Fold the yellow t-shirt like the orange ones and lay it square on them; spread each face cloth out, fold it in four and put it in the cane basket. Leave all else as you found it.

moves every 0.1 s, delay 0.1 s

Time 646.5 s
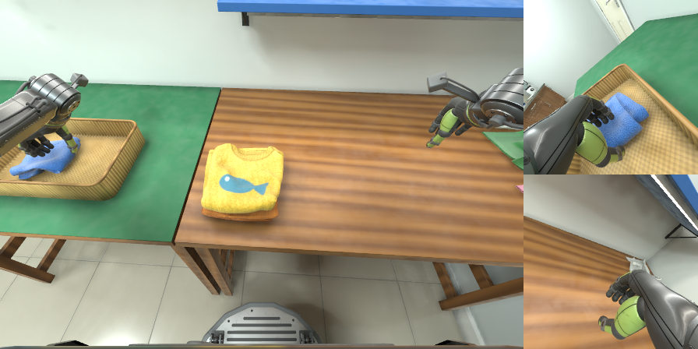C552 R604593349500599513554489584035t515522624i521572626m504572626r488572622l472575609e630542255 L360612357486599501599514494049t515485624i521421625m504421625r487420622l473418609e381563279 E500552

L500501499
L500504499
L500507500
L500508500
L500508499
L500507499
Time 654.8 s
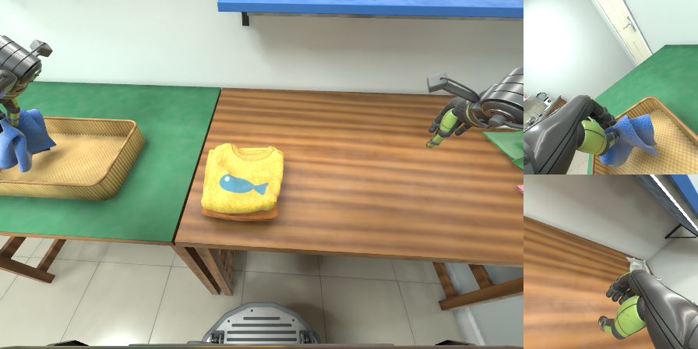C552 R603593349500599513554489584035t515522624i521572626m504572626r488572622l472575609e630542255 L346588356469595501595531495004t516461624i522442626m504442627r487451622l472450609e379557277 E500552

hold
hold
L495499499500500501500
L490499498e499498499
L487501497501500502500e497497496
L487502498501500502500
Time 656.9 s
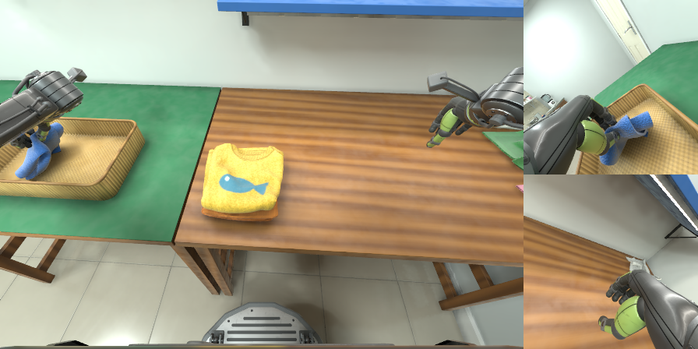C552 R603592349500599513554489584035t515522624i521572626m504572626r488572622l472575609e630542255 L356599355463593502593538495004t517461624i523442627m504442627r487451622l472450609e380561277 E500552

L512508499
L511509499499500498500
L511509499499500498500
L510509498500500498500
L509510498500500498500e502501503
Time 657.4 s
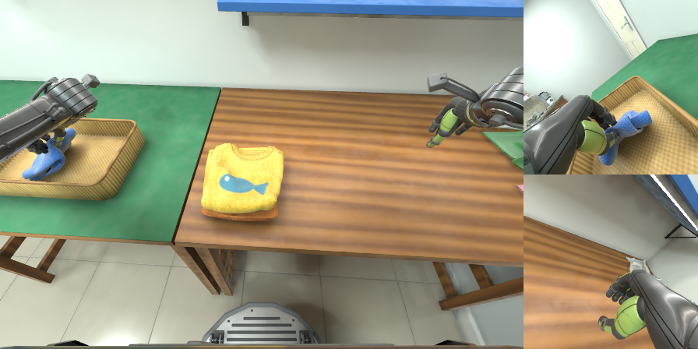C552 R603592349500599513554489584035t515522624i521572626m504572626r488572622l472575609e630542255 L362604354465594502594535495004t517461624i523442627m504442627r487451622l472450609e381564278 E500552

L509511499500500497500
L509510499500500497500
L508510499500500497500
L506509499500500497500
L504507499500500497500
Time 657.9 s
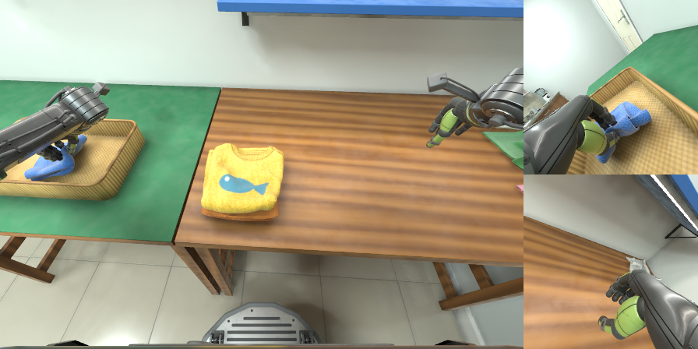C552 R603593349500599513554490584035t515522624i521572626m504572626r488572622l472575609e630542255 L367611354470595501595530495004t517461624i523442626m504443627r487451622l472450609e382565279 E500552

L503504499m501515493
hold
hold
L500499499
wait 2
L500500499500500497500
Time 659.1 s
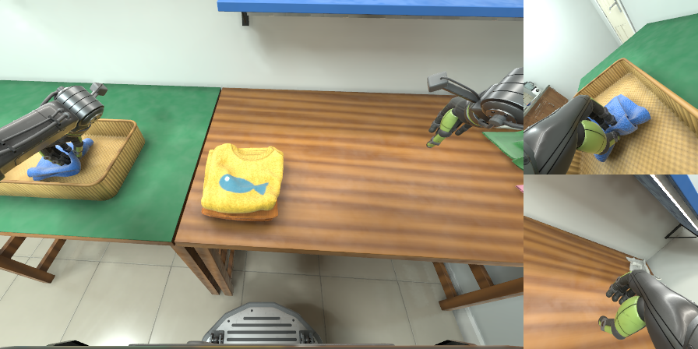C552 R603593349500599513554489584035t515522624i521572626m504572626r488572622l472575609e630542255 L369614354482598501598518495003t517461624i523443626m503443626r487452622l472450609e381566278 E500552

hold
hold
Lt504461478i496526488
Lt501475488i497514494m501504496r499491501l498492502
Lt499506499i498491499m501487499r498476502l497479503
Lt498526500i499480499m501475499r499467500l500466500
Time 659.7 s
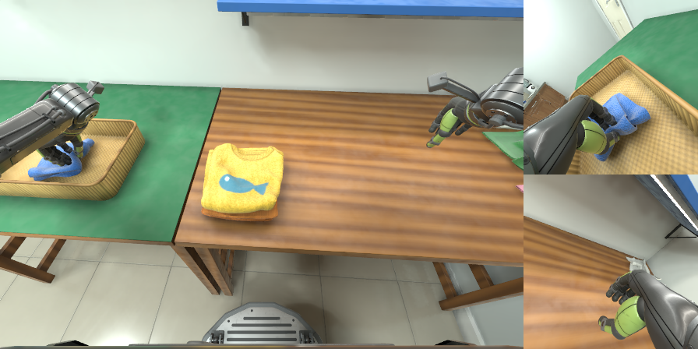C552 R603593349500599513554490584035t515522624i521572626m504572626r488572622l472575609e630542255 L370615354486599501599514495005t516462624i522442626m503442626r487448623l471446611e381566278 E500552

Lt500531501i500475499m501477500r500477499
Lt500527500i500479499m500483499r502490498
Lt500510500i500490500m500493500r502493499l502494498
Li500498500m500498500
Lt500498500
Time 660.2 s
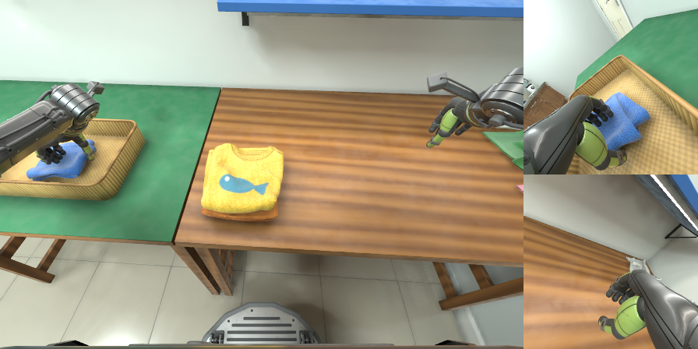C552 R603593349500599513554490584035t515522624i521572626m504572626r488572622l472575609e630542255 L370615354486599501599514495063t515493624i521414625m504415625r487418622l472414609e381566278 E500552

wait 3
L501499499
hold
L501499499
L501499499
hold
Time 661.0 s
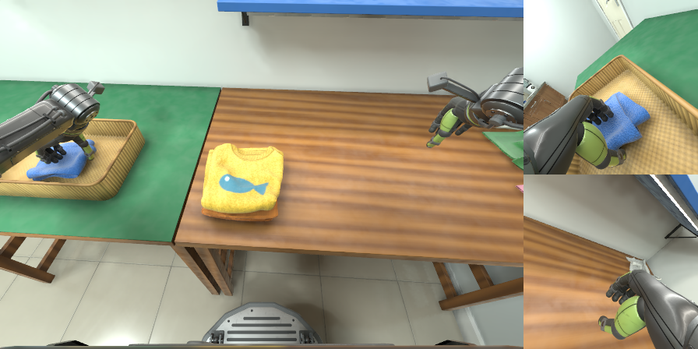C552 R603593349500599513554490584035t515522624i521572626m504572626r488572622l472575609e630542255 L370615354486599501599514495060t515491624i521415625m504415625r488415622l473413609e381566278 E500552

L501499499
L502499499
hold
hold
L501500499
hold
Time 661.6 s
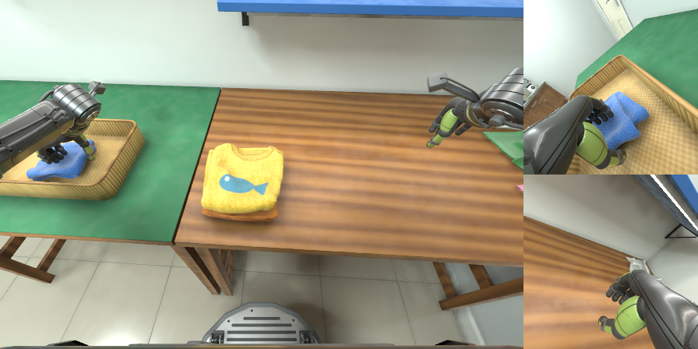C552 R603593349500599513554490584035t515522624i521572626m504572626r488572622l472575609e630542255 L371615354486599501599514495060t515491624i521415625m504415625r488415622l473413609e381566278 E500552

L501499499
L501499499
hold
L501499499
hold
L501499500
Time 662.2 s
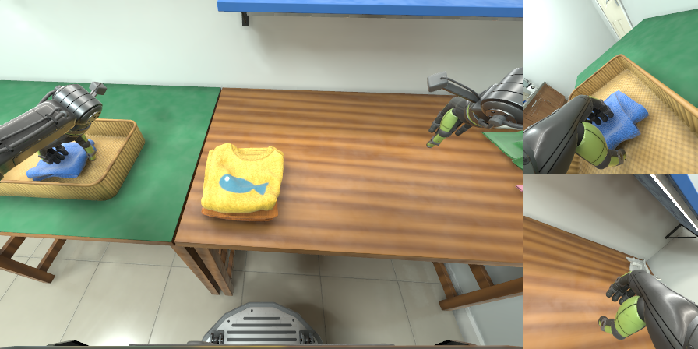C552 R603593349500599513554490584035t515522624i521572626m504572626r488572622l472575609e630542255 L371615354486599501599514495060t515491624i521415625m504415625r488415622l473413609e381566278 E500552

hold
hold
hold
L501494499500500499500
L501489498499500497500
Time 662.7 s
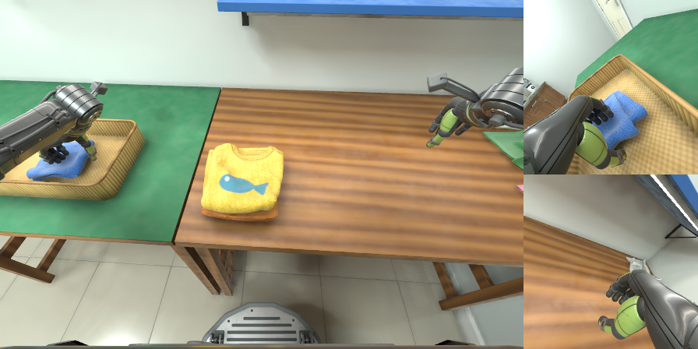C552 R603593349500599513554490584035t515522624i521572626m504572626r488572622l472575609e630542255 L372615354486599501599514495060t515491624i521415625m504415625r488415622l473413609e381566278 E500552

L501484498499500496500
L500481499500499496500
L500480499500500496500
L499481499500500497500
L499483499500501498500
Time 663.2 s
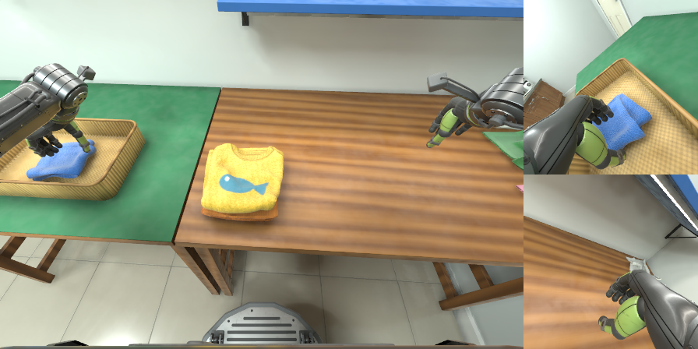C552 R603593349500599513554490584035t515522624i521572626m504572626r488572622l472575609e630542255 L372606354493600500600507495060t515491624i521415625m504415625r488415622l473413609e380563278 E500552

L499485498500502498500e497490498
L498485497500504498500e496491497
L497485497500505498500e496494496
L496485497500507499500
L496485497500509499500
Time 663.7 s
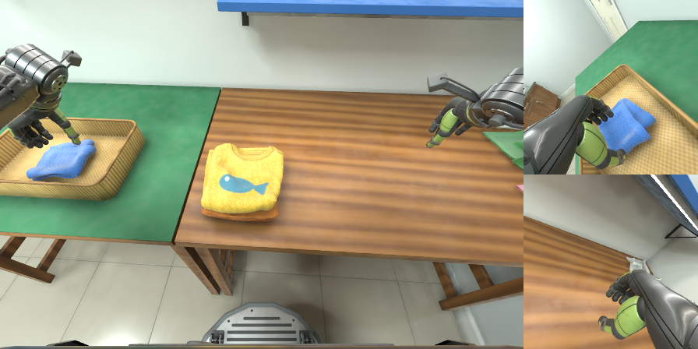C552 R603593349500599513554490584035t515522624i521572626m504572626r488572622l472575609e630542255 L371598353496600500599504489060t515491624i521415625m504415625r488415622l473413609e379560276 E500552

L495486497500510498500
L494487497500511498500
L493488497500513499500
L493488496500514499500
L492488495499515499500
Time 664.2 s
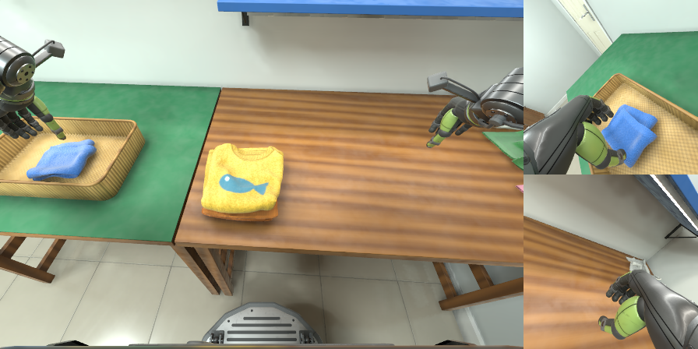C552 R603593349500599513554490584035t515522624i521572626m504572626r488572622l472575609e630542255 L368592352499600500595501467060t515491624i521415625m504415625r488415622l473413609e375557270 E500552

L491489495499517500500
L490490496500518500500
L491491496500518499500
L491493495500518499500
L491494495501516500500
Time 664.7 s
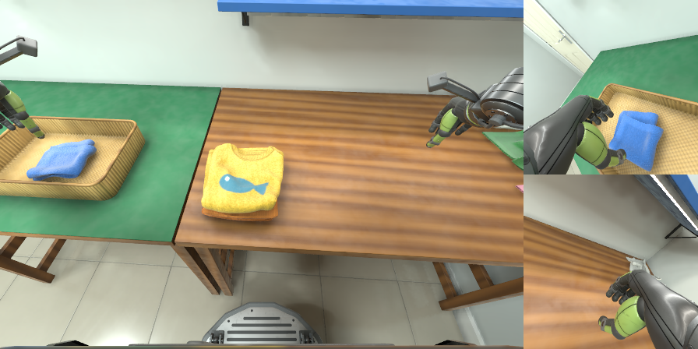C552 R603593349500599513554489584035t515522624i521572626m504572626r488572622l472575609e630542255 L363587350500600499579499439060t515491624i521415625m504415625r488415622l473413609e371555262 E500552

L493495496501512500500
L496497497500508500500
L498498498500505500500
hold
hold
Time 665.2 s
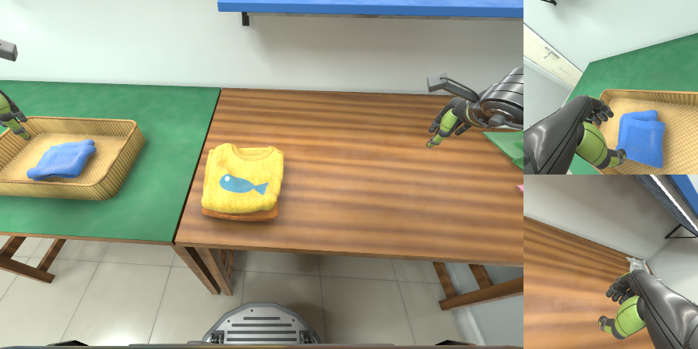C552 R603593349500599513554489584035t515522624i521572626m504572626r488572622l472575609e630542255 L361585349500600500567500426060t515491624i521415625m504415625r488415622l473413609e369554256 E500552

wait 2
L502501500500504500500t500496500i500502500m500501500r500504500l500504500
L505502501500508500500t501482498i500509499m500505499
L507504501500513500500t500493500i500503500m500502500
L508506502501516500500t501480497i500512499m500507499
L508508502501517500500t499508501i500498501m500501501
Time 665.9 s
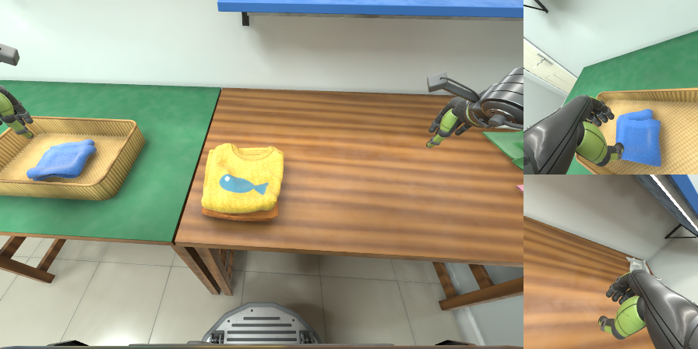C552 R603593349500599513554489584035t515522624i521572626m504572626r488572622l472575609e630542255 L362587349500600500558499418044t516479624i521421625m504419625r488419622l473417609e368554255 E500552

L508509502500516499500
L508510502500515499500
L507511501501514499500t500505500m500499500
L506512501501513499500
L505513501500512499500
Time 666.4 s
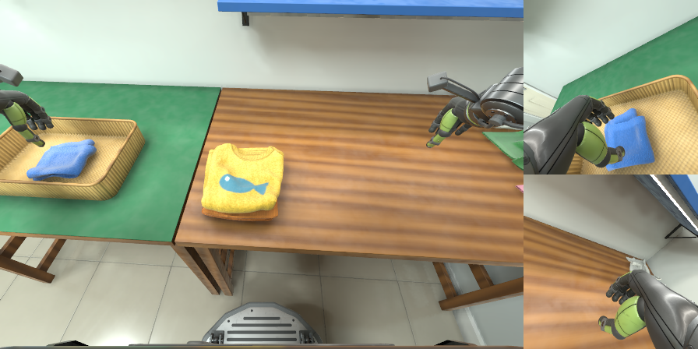C552 R604593349500599513554489584035t515522624i521572626m504572626r488572622l472575609e630542255 L367592351501600500531500405052t515486625i521420626m504420626r488419622l473417609e368555252 E500552

L505513501500510499500
L505514500501509499500
L504515500501508499500
L503516500500507499500
L503517500500506498500
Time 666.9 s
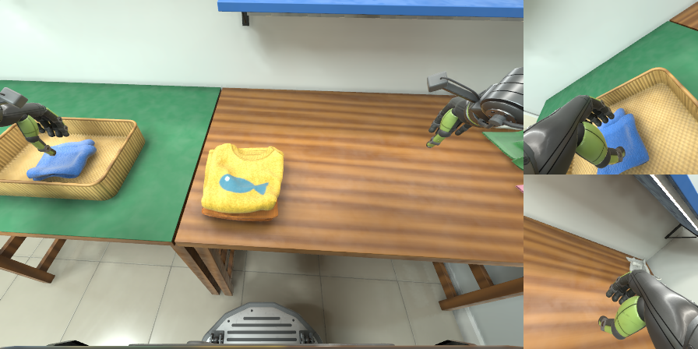C552 R604593349500599513554489584035t515522624i521572626m504572626r488572622l472575609e630542255 L369601352503600500513500401052t515487624i521419626m504419626r488419622l473417609e368557252 E500552

L502519499500505498500
L502518499500504499500e500500500
L502517499500503499500
L501512500501502499500
L500509500
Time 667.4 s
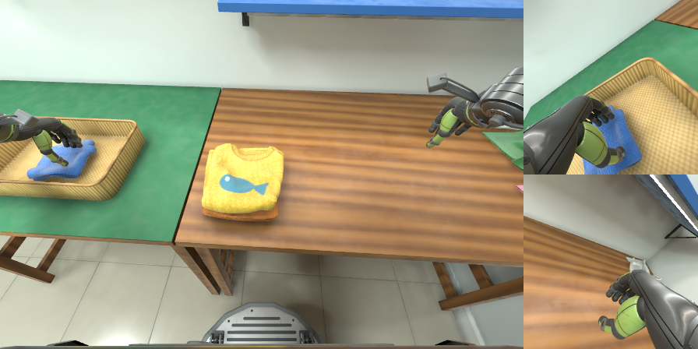C552 R604593349500599513554489583035t515522624i521572626m504572626r488572622l472575609e630542255 L370611352506600500504499400052t515487624i521419626m504419626r488419622l473417609e368558252 E500552

hold
L501500499
hold
hold
hold
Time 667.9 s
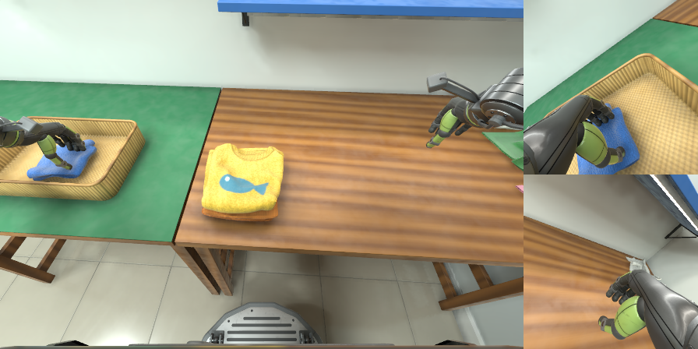C552 R604593349500599513554489584035t515522624i521572626m504572626r488572622l472575609e630542255 L370614352507600500503500400052t515487624i521419626m504419626r488419622l473417609e368559252 E500552

hold
hold
L500499499
hold
L500500499
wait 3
L501500500
hold
L501500499500501500500
L504500499
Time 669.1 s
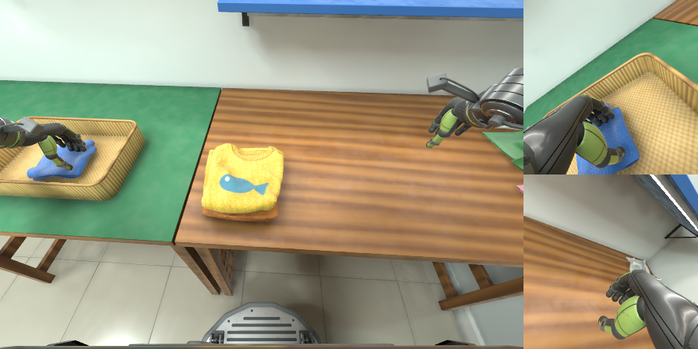C552 R604593349500599513554489584035t515522624i521572626m504572626r488572622l472575609e630542255 L371614352507600500503500400052t515487624i521419626m504419626r488419622l473417609e368559252 E500552

L508500499
L513500500500501499500
L516500500500502500500
L518500500500502500500
L518500499
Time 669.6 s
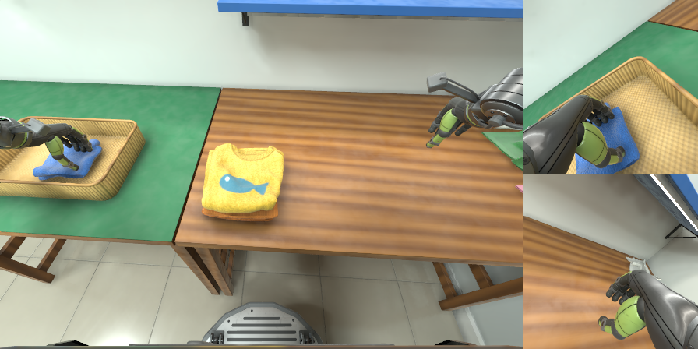C552 R604593349500599513554489584035t515522624i521572626m504572626r488572622l472575609e630542255 L375615352507600500501500400052t515487624i521419626m504419626r488419622l473417609e368559253 E500552

L518500500500501500500
L518500500500502500500m500501499
L518501500500502499500
L517500500500502499500
L517499500500502500500m499500500
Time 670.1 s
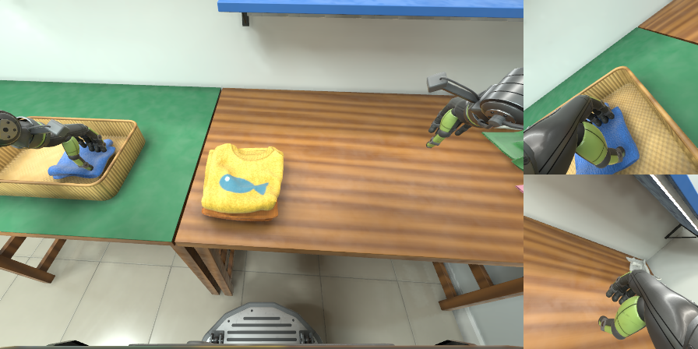C552 R603593349500599513554489584035t515522624i521572626m504572626r488572622l472575609e630542255 L385615352507600500498500400052t515487624i521419626m504420625r488419622l473417609e368560254 E500552

L517499499
L516499499500501500500
L514500500m500499501
L511499500500501499500
L507499500500501500500
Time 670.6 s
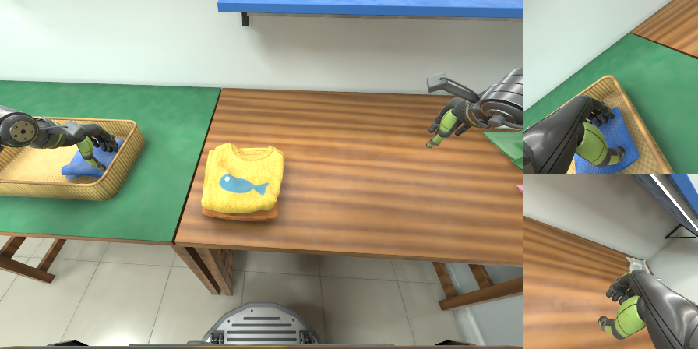C552 R603593349500599513554489584035t515522624i521572626m504572626r488572622l472575609e630542255 L393615352507600500495500400052t515487624i521419626m503420625r488419622l473417609e369561255 E500552

L503499499500501500500m501500500
hold
hold
hold
hold
L500494499
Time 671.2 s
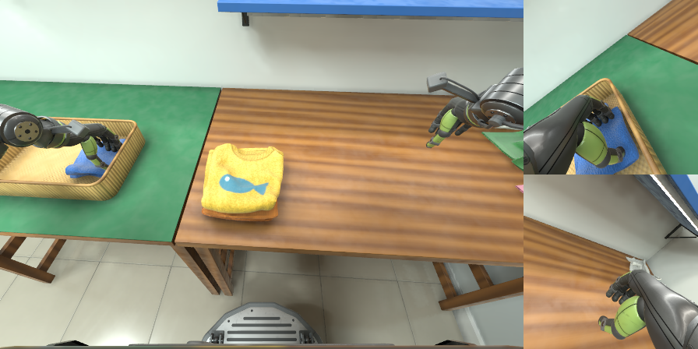C552 R603593349500599513554489584035t515522624i521572626m504572626r488572622l472575609e630542255 L395615352508600499494500400052t515487624i521419626m504420625r488419622l473417609e369561255 E500552

L500489499
L500483499
L500478500
L499476499500499501500
L498476499
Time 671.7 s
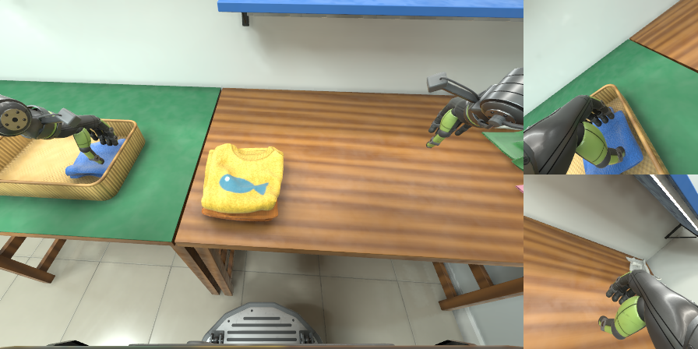C552 R603593349500599513554489583035t515522624i521572626m504572626r488572622l472575609e630542255 L395607353507600499494500400052t515487624i521419626m504420625r488419622l473417609e369560255 E500552

L497476499
L496478498501500500500
L494478497501500501500
L493478496501500501500
L492479495502500502500
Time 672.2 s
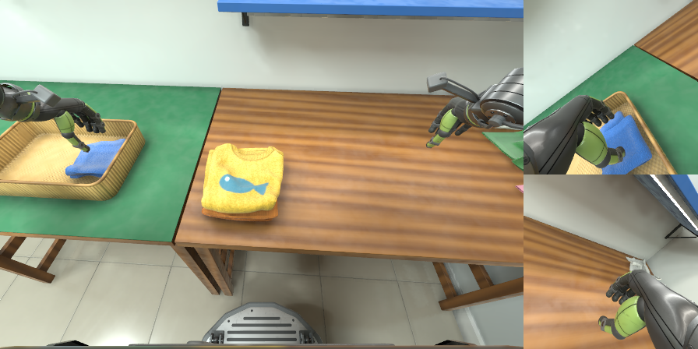C552 R603593349500599513554489584035t515522624i521572626m504572626r488572622l472575609e630542255 L393596352506600500495501400052t515487624i521419626m504420625r488419622l473417609e369557255 E500552

L490479495502500502500
L489479494502500502500
L488480494503500502500
L488482494502500502500
L489485494502500502500
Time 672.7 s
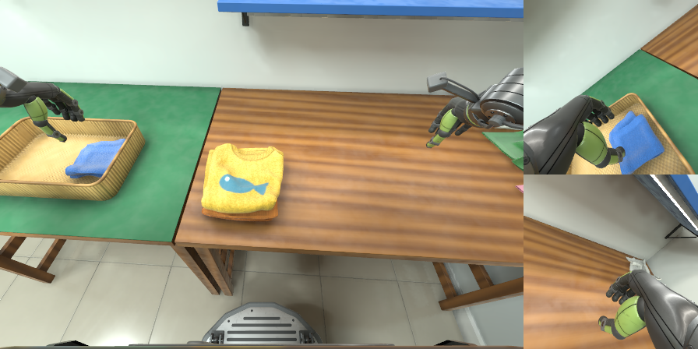C552 R603593349500599513554489584035t515522624i521572626m504572626r488572622l472575609e630542255 L386584349502600505495505400052t515487624i521419626m504420625r488419622l473417609e367554251 E500552

L492488495
L495491497501500501500
L497495498
hold
hold
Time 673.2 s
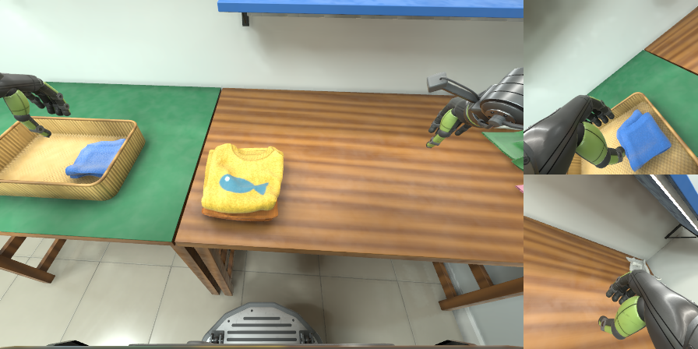C552 R603593349500599513554489584035t515522624i521572626m504572626r488572622l472575609e630542255 L383580348500600507495507400052t515487624i521419626m504420625r488419622l473417609e367554249 E500552

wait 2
R495495497500497500500 L509496497501500500500t500495500i500505499m500505500r500505500l500506500
R489490494501494499500 L519492494502500500500
R482485490501491499500 L529487491503500500500t500495500i500505500m500505500r500505500l500506500
R477483488501489500500 L537484489503500499500t500496500i500504500m500505500r500505500l500504500
R473482488502488500500 L541484488503500499500t500496500i500504500
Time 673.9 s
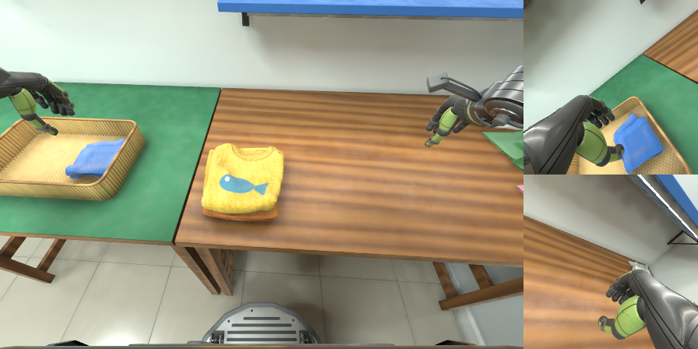C552 R599589347500599513547488588035t515522624i521572626m504572626r488572622l472575609e630542254 L391578346500600509495509401043t515482624i521424625m504424625r488424622l473423609e367553248 E500552

R472483489502489499500 L541486488503500500500t500496500i500502500m500501500
R472483491501489499500 L541489489502500500500t501484497i500508499m500504499
R471484492500490500500 L542491490501500500500t500494499i500503500m500502500e502498514
R471486492500491500500 L542494490501500499500t500503500i500499500m499500500
R470487492500491500500 L542496490m500498501
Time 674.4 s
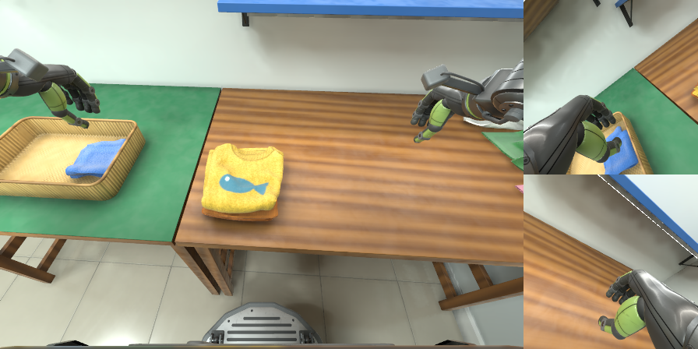C552 R582580341498599515526486595035t515522624i521572626m504572626r488572622l472575609e630539254 L415571340500599514495514401025t516471623i521432625m504430625r488428622l473426609e368553254 E500552

R469488493500491501500 L542499490500500500500
R469487494500492501500 L542499491
R468489494500493500500e491484513 L542499491e513498531
R467489494500494500500 L542499491
R469490495500494500500 L538499491
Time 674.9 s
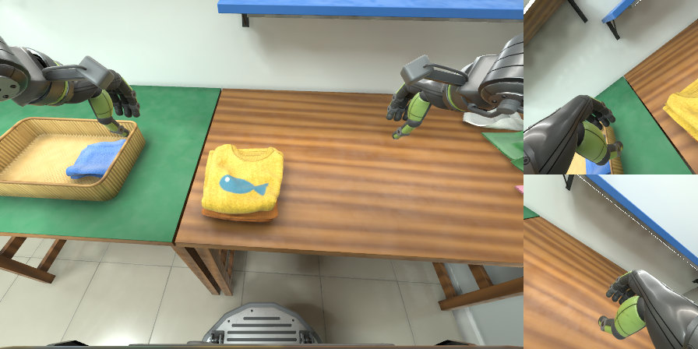C552 R565573338495599515512486598035t515522624i521572626m504572626r488572622l472575609e626532261 L438570335501599515495515401035t515478624i521428625m504428626r488428622l473426609e374552270 E500552

R473492496500495500500 L533499493
R480495497500497500500 L525499495
R486496498500498501500 L518499496
R493498498 L509500497
hold
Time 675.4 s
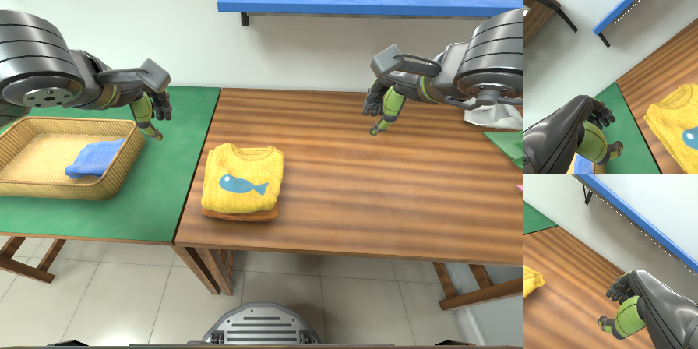C552 R553571336494599514505486599035t515522624i521572626m504572626r488572622l472575609e622527266 L452570332501599514495514401035t515478624i521428625m504428626r488428622l473426609e381552280 E500552

R500499499
hold
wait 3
R501498499
hold
hold
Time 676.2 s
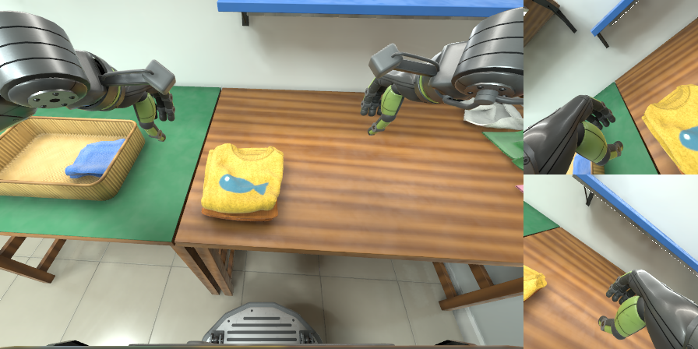C552 R553570336493599514505486599035t515522624i521572626m504572626r488572622l472575609e622527266 L453570332501599514495514401035t515478624i521428625m504428626r488428622l473426609e381552280 E500552

hold
B501497497
B502488487
B504475472
R505501500500500500500 B506463459
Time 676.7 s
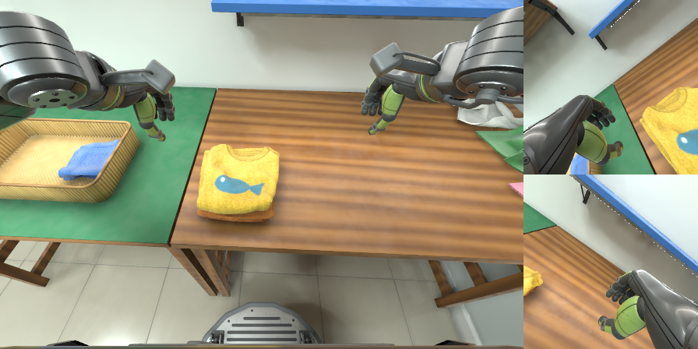C552 R554570336494599514505486599035t515522624i521572626m504572626r488572622l472575609e622528267 L453571332501599514495514401035t515478624i521428625m504428626r488428622l473426609e381552279 E500552

B508453448
B509445440
B509441435
B508441434
B508444438
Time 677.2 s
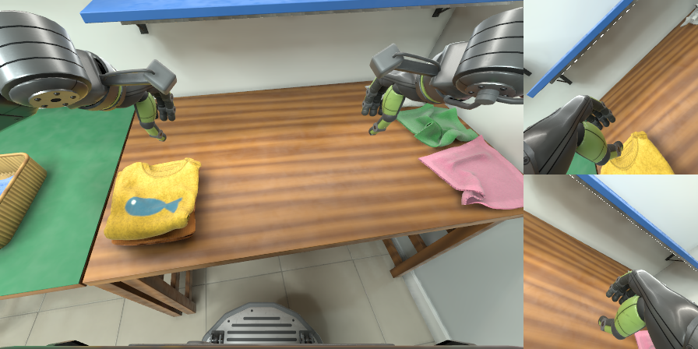C552 R553571336494599514505486599035t515522624i521572626m504572626r488572622l472575609e618528268 L453571332501599514495514401035t515478624i521428625m504428626r488428622l473426609e377552276 E500552

R498497497 B508449444
L498499498 B507457452
B505468463
B503481477
B501493492
